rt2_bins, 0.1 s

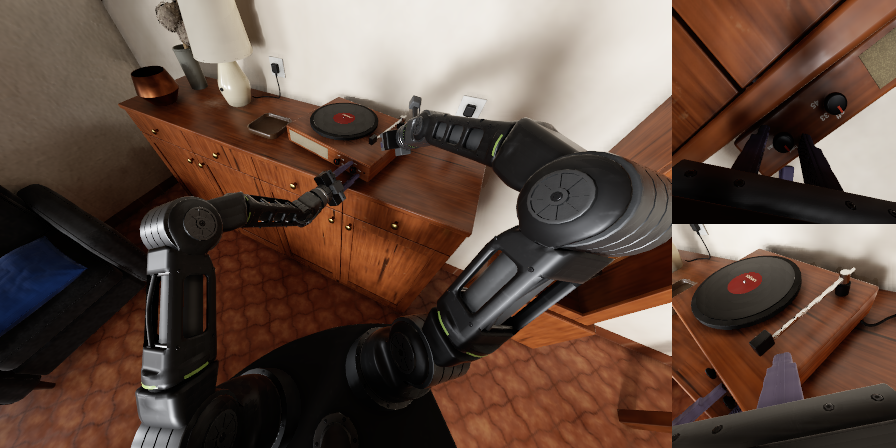R 633 -374 128, 76 -3 -64, -4 -100 0, 0. L 634 -263 44, 55 -84 0, 52 34 79, 40. Camera 44 -23 564, 58 -18 -80, -29 -96 0

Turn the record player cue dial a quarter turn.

0 128 128 128 128 128 128 254 128 128 128 128 128 128 209
